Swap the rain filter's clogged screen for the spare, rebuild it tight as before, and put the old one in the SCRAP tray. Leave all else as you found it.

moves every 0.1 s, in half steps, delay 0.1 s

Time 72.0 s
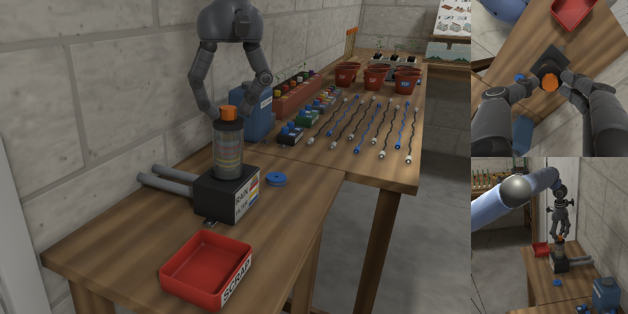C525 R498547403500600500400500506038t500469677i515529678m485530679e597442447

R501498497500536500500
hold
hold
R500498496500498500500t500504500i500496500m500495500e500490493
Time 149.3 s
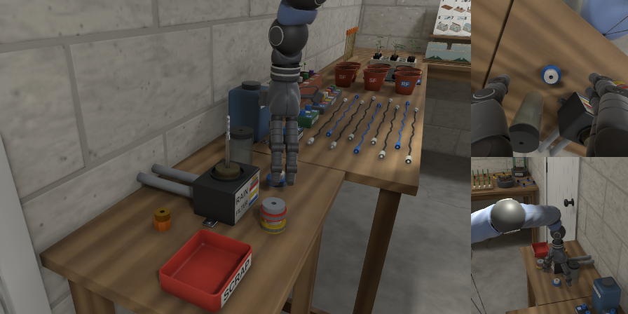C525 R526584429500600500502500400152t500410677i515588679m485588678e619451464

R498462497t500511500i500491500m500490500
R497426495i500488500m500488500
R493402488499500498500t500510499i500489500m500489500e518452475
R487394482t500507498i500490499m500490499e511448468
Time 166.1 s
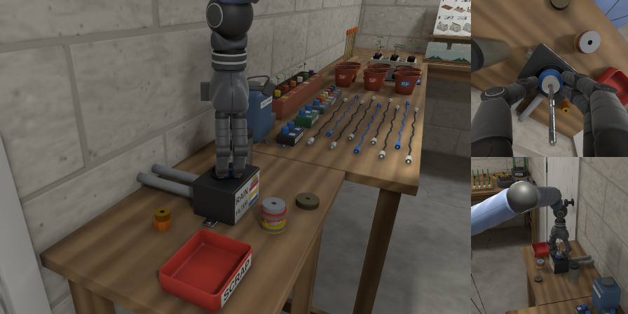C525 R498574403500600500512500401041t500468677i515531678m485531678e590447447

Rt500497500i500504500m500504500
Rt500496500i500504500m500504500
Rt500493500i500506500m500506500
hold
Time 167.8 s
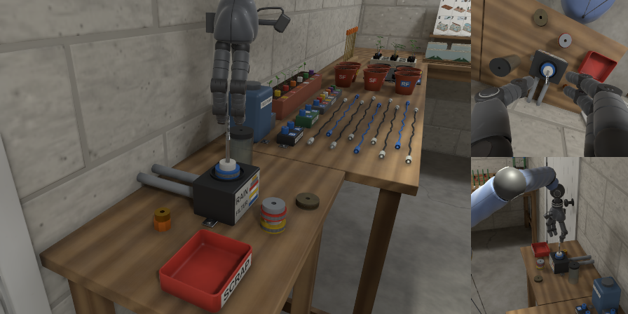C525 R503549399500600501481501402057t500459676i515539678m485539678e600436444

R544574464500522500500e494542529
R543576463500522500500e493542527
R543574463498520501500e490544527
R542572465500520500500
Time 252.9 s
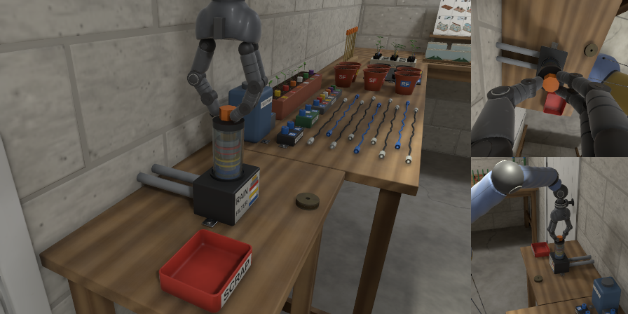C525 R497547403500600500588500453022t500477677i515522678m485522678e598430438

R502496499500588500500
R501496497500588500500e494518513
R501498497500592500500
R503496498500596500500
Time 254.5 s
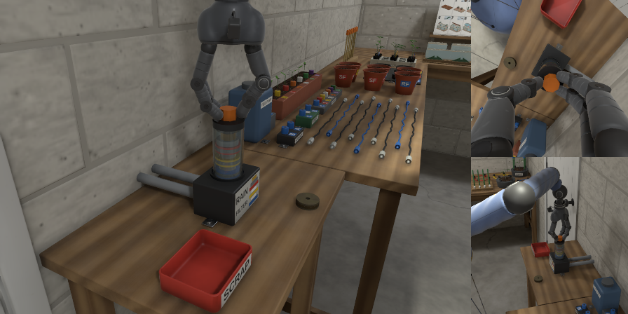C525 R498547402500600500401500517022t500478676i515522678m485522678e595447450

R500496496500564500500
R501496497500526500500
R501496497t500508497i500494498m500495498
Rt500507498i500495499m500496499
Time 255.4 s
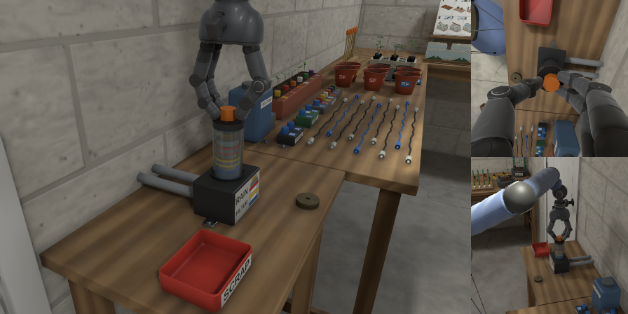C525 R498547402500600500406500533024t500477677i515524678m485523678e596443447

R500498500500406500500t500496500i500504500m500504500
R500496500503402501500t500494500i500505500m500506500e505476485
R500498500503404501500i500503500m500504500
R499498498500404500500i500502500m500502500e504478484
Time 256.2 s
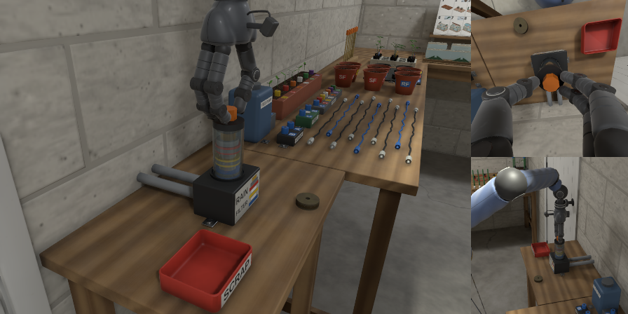C525 R498547403500600500453500412038t500469677i515529678m485530678e599432439

R498498497502408499500e499490491
R499498498500412500500
R499498498500410500500
R497496495500406500500e502476476
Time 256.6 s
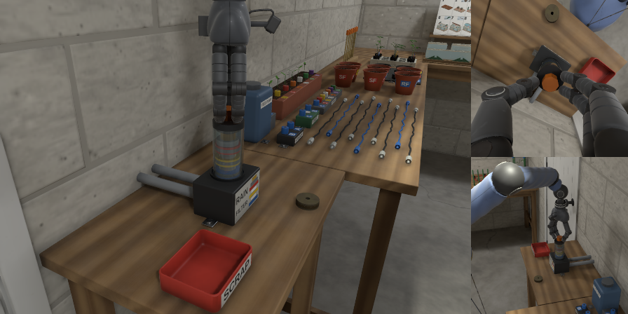C525 R497547403501600500529500404038t500469677i515529678m485530678e599429437

R497496495501402502500
R499496494501400502500e501472471
R500498496502398499500
R500498496502398499500
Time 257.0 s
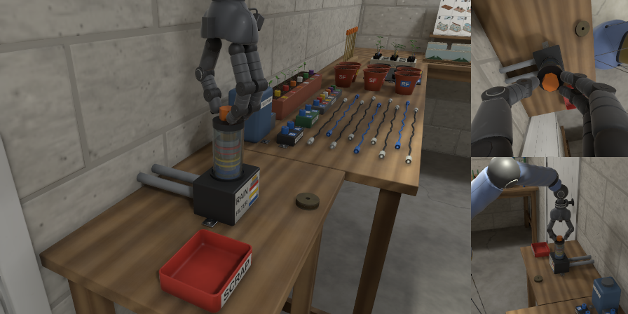C525 R497547403500600500581500442038t500469677i515529678m485530678e599422429

R499498494500400500500e500476469
R500496496500400500500
R501496495501400502500
R501498495501398502500e501474467
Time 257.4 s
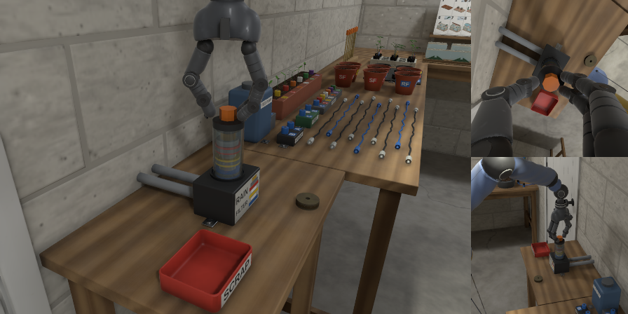C525 R497547402501600500599499514038t500469677i515529678m485530678e600416422

R501498495500398500500
R501498495500400500500
R502498496500398500500e499476459
R503496498502396499500
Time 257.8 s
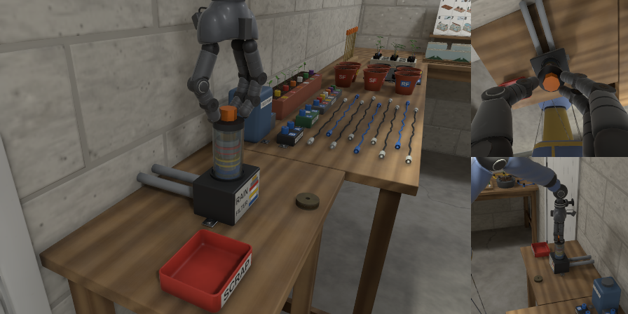C525 R497548402500600500562500579038t500469677i515529678m485530678e600410413

R502496496503394501500
R502498496500394500500
R503498498500394500500
R503498498500396500500e495482452
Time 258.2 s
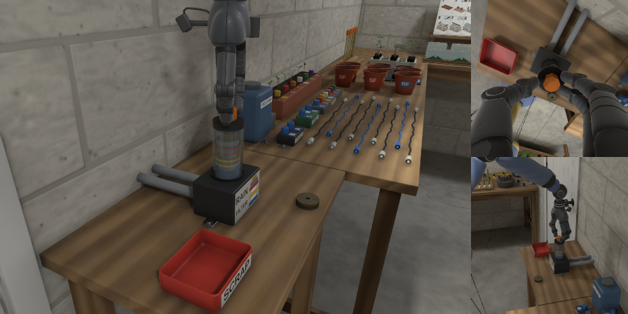C525 R498547402500600500487500599038t500469677i515529678m485530678e600404403

R503496498500416500500
R501496497500456500500
hold
R500500500
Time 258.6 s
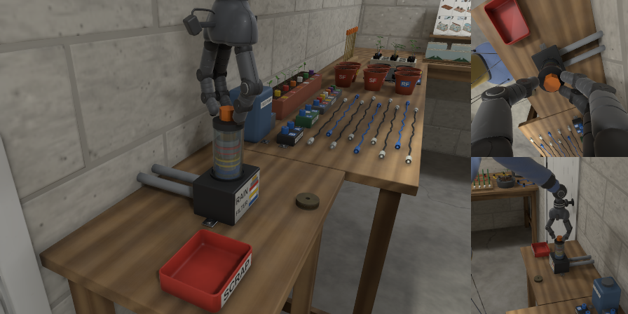C525 R498547402500600500441500581038t500469677i515529678m485530678e600402397

hold
Rt500508500i500493500m500493500
R501496495502504499500t500512500i500488500m500488500e497508514
R501498497502508499500t500512500i500488500m500488500e497514530
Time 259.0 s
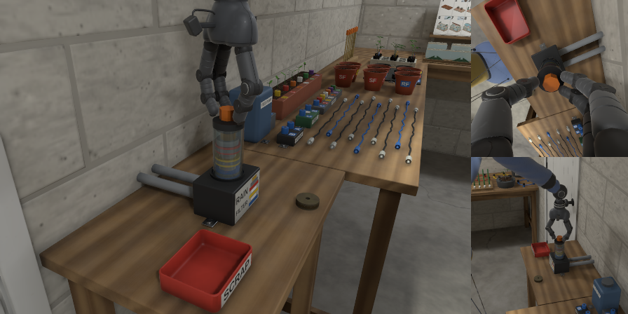C525 R498547402500600500442500581031t500473677i515526678m485527678e600402399

R499498498500514500500t500504500i500496500m500496500e499520545
R500500496500534500500t500502498i500499498m500499498e500536574
R500500496500568500500t500506496i500497497m500497497e498554599
R498500497500592500500t500508496i500494497m500494497
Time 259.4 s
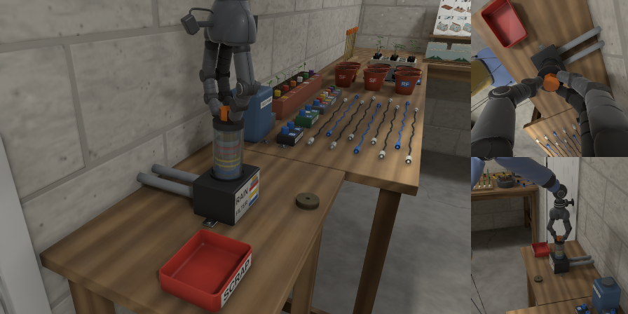C525 R498547402500600500460500591024t500477677i515523678m485524678e601409413

R498498497500600500500
R499496494500602500500t500509497
R498496497500602500500i500494499
R499498498500600500500m500494499e493532535
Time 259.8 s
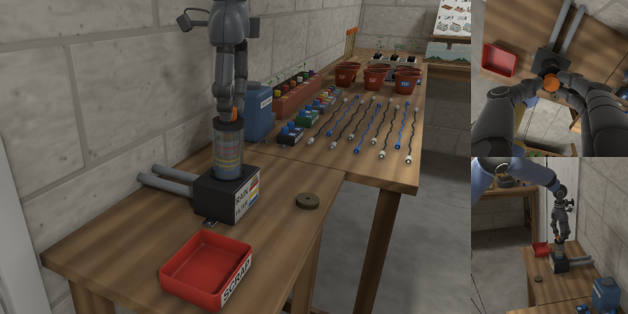C525 R497547402500600500533500594022t500478676i515523678m485523677e600417424

R499498498500600500500
R499496498500602500500
R499498498500600500500e492532533
R501498497500600500500
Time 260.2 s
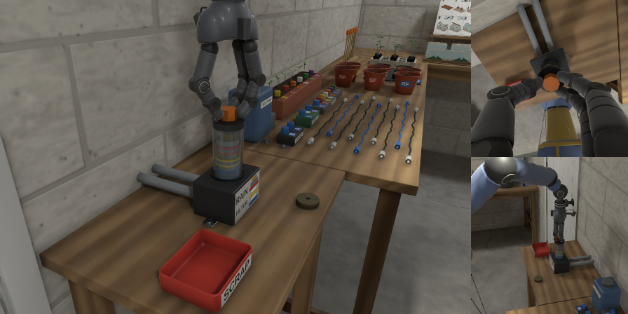C525 R497547402500600500593500538022t500478676i515522678m485522678e599423431

R501498497500602500500e492530530
R500498500498600501500
R502498499500600500500
R502498499500598500500e493526520
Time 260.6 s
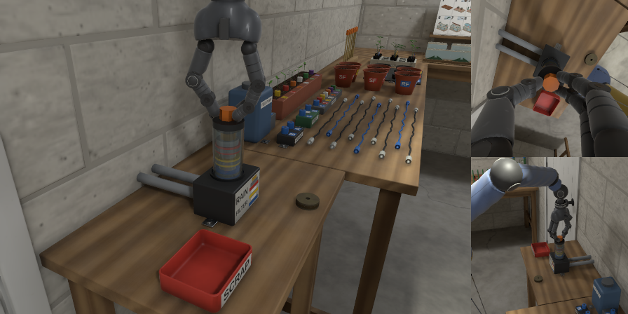C525 R497547403500600500596500473022t500477676i515522678m485522678e598430437

R501498497500592500500e498512508
R502498499500588500500
R502498499500590500500e495522519
R503498498500592500500
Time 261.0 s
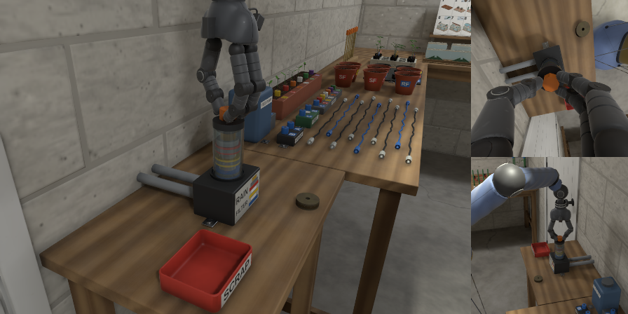C525 R497547403500600500556500417022t500477676i515522678m485522678e598433440

R503498498500594500500
R502498496500596500500e495528519
R502498496500598500500
R502498496500598500500
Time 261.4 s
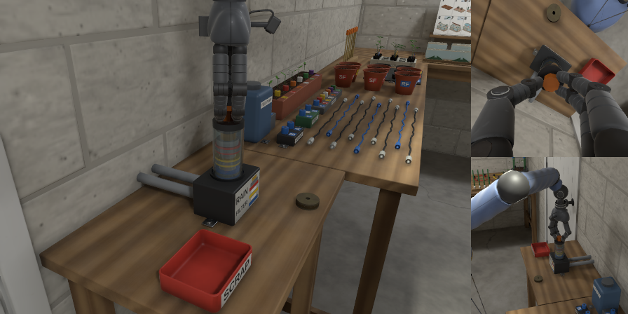C525 R498547403500600500488500401022t500478676i515522678m485522678e597438444

R502498496500596500500e494526517
R502498496500596500500
R502498496500596500500e495524515
R501498495500594500500
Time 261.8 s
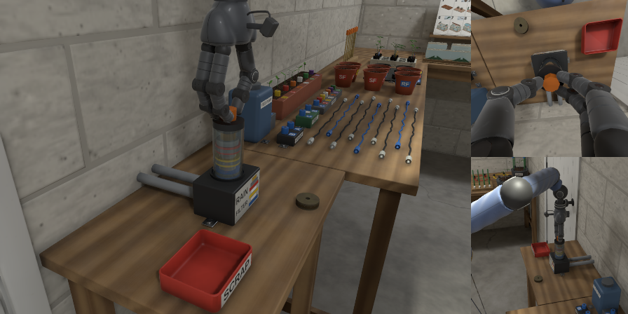C525 R498547403500600500425500434022t500478676i515522678m485522678e596444448

R501498495500592500500
R501498495500588500500e499502503
R501498495500588500500e502484492
R501496495500592500500
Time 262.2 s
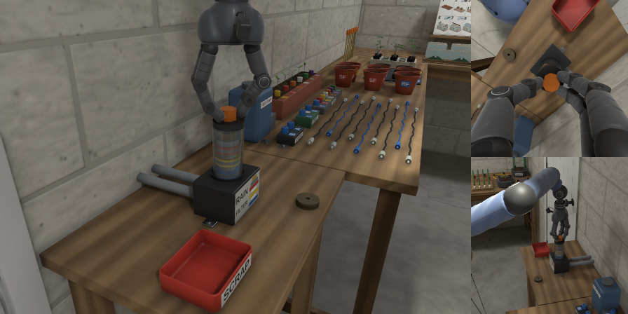C525 R498547403500600500400500496022t500478676i515522678m485522678e596444448

R500498496500584500500e496516509
R500498496500548500500
hold
hold
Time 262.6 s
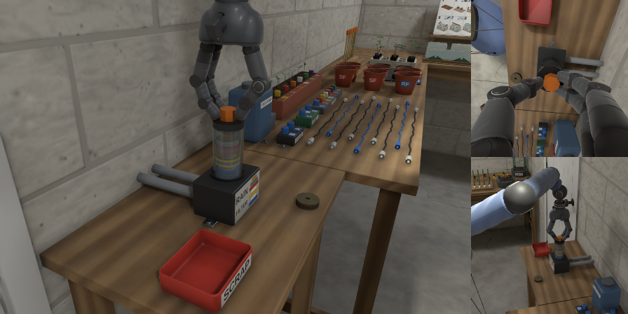C525 R498547402500600500409500542022t500478676i515522678m485522678e595446449

R501498497500500500500
hold
R501498497500496500500t500505499i500496499m500496499e502498499
R501498497500486500500t500501500i500499500m500499500e506478487
R501496497500470500500t500499500i500501500m500501500e508466479
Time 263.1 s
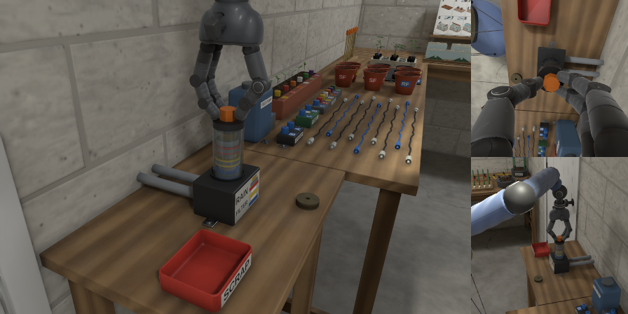C525 R498548402500600500408500540022t500478676i515523678m485522678e596443448

R501498497500440500500t500498500i500502500m500503500
R500498500500414500500t500497500i500503500m500504500e507476484
R498498501500404500500t500494500i500505500m500505500
R500496500500404500500t500494500
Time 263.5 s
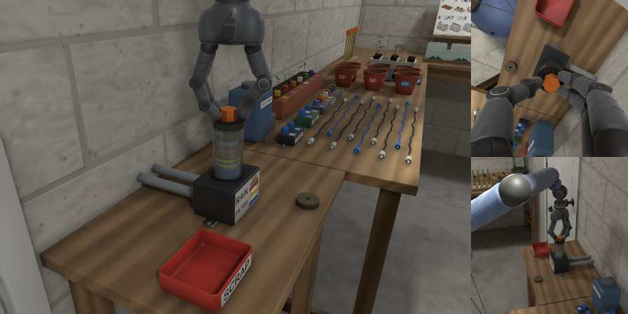C525 R498547403500600500402500483030t500474676i515526678m485527678e598437444

R500498500502402499500m500503500e503478482
R499498498503402501500
R498496497501404502500e504474479
R499498498500408500500e500484488
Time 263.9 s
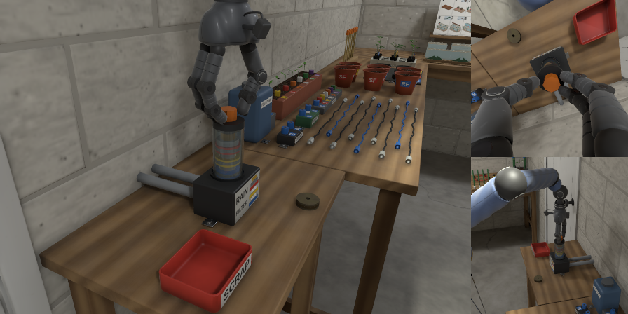C525 R498548403500600500432500427037t500470676i515529679m485529678e599431439

R497496499502412499500
R497498499502412499500
R498498497500406500500
R497498495500402500500
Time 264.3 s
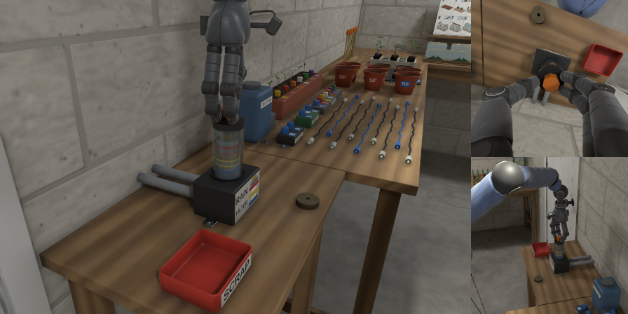C525 R498548403500600500493500400037t500470676i515529679m485529678e599428436

R498496497500400500500e501476471
R497496495502398499500
R499496494503398501500
R500498496501400502500e502474473
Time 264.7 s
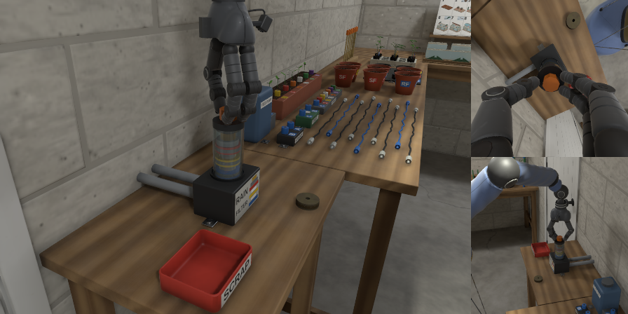C525 R497547403501600500564500423037t500470676i515529679m485529678e599422429

R500498496500400500500
R500498496500400500500
R500498496500400500500e500474465
R501498495500398500500
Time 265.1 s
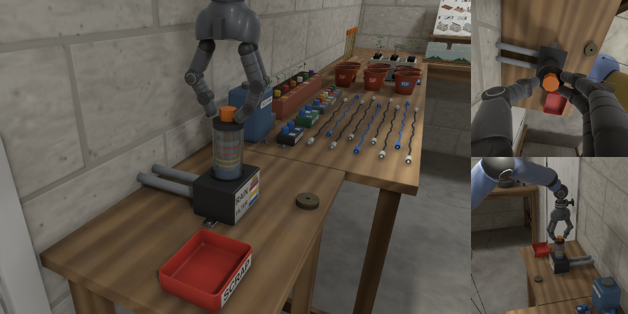C525 R497548403500600500600500497037t500470676i515529679m485529678e600416422

R500496493503398501500
R501498495502398499500
R502498496500396500500e499476459
R502498496500396500500
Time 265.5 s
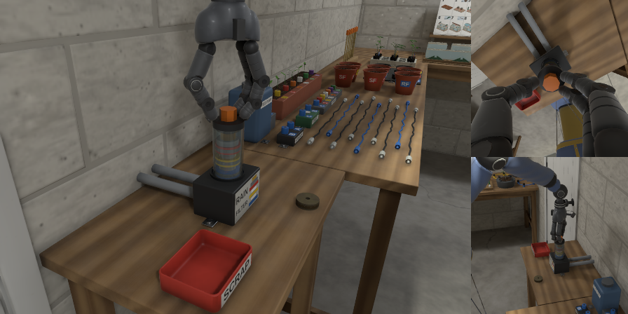C525 R497548402501600500580499560037t500470676i515529679m485529678e600409412

R502496496500396500500
R502496496500396500500
R503498498500394500500e496478454
R503498498500394500500
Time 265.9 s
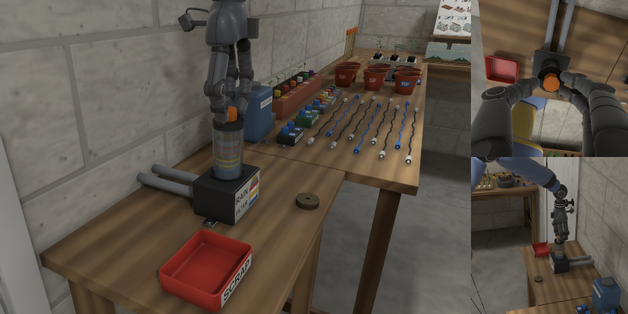C525 R498548402500600500513500599037t500470676i515529678m485529678e600404402

R503496498500394500500
R503498498500402500500
R502498499501440502500
R501498497501478502500
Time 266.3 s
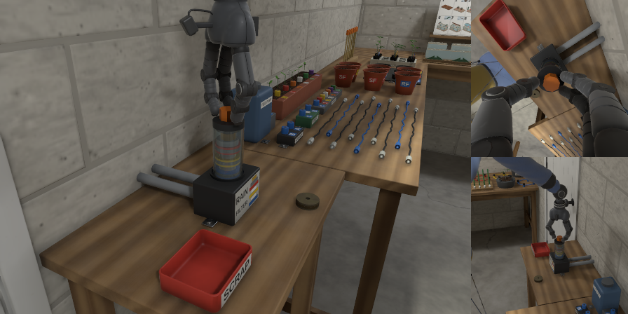C525 R498548402500600500443501582037t500470676i515529678m485529678e599401394

hold
hold
R498498497500504500500t500504500i500495500m500495500
R498498497500506500500t500512500i500487500m500488500e496510521
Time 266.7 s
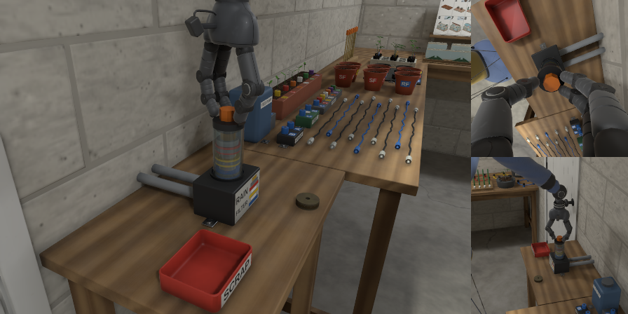C525 R498548402500600500440500580037t500470676i515529678m485529678e600401394

R501498497500512500500i500487500m500488500e500516539
R501498497500524500500i500493500m500492500e501526560
R500500496500554500500t500500498i500499498m500499498e502552604
R500500496500586500500t500503497i500496497m500496497e498570625
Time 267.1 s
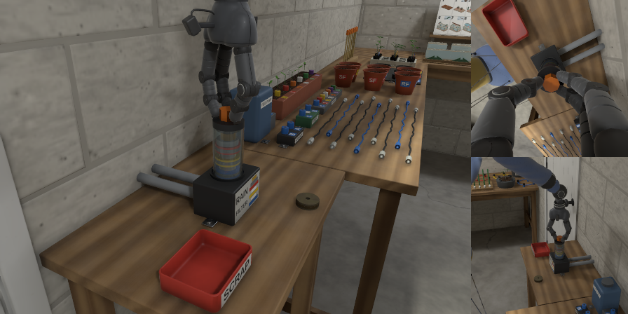C525 R498547402500600500453500588023t500477677i515522680m485523680e601406408

R500500496499600498500t500506496i500494496m500493496
R500498496499602498500m500494498
R499496494500600500500t500509497i500494498m500494498
R500496496500600500500t500508498
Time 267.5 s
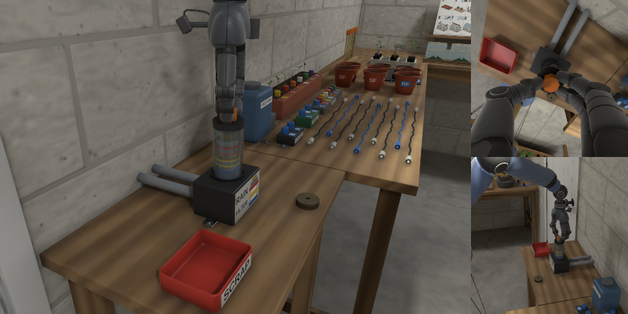C525 R497548402500600500524500597022t500477675i515522678m485522678e601416423

R498496497500602500500
R498496497500602500500i500493498
R498496497500600500500e491530528
R499496498500600500500
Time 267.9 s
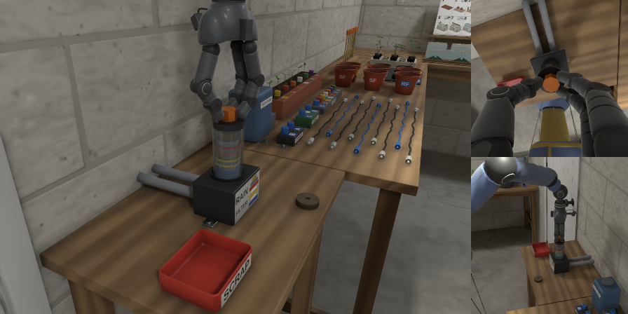C525 R497548402500600500584500554022t500477676i515522678m485522678e600423431

R501496497500600500500
R499498498500600500500e491532528
R499496498500600500500
R501496497500598500500e492530526
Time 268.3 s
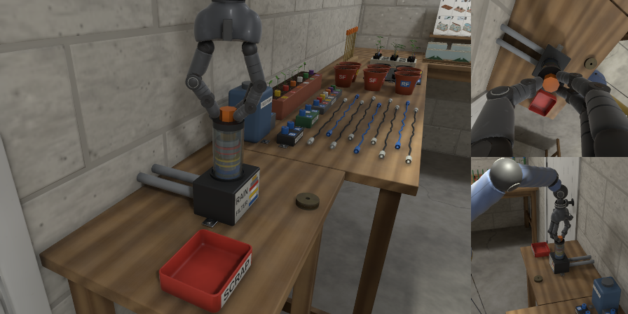C525 R497548403500600500598500482022t500477676i515521678m485522678e598429437

R501498497498594501500e497516514
R501496497498590501500
R501496497500588500500e495520515
R501498497499592498500
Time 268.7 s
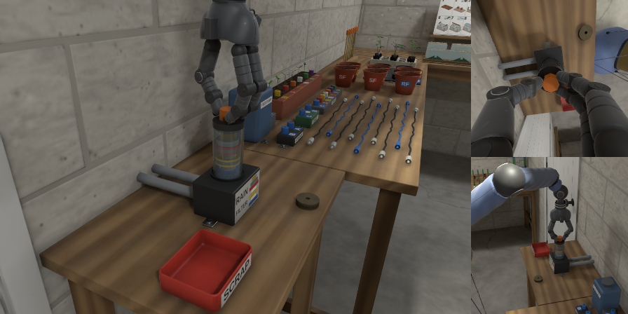C525 R497548403500600500563500423022t500477676i515521678m485522678e598433440

R501496497500596500500e493526520
R501496497500596500500
R501496497500596500500e493528520
R501496497498596501500
